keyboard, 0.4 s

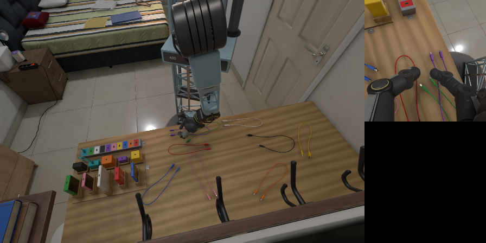R -44 876 567, -54 83 15, 21 -4 98, 18, tips 0 -22 175, 30 125 157, 0 20 178, -30 122 160. Camera 1016, -3 81 58, 100 4 0

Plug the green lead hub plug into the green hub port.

> d63 f15 w18 q25 j4 x1
